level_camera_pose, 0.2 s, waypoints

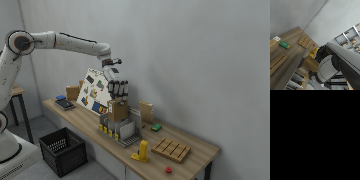R -108 427 991, -11 98 -14, 67 -3 -74, 33, tips 22 29 177, 21 103 178, 9 64 89, -15 61 79, -31 60 72. Base. Camera 643, -1 35 94, 100 3 0
R473607498489598486567497426033t500500500i500500500m500500500r500500500l500500500 B500500500

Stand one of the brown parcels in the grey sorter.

R473607498489598486568497426017t500515497i502486497m500500501l501499501
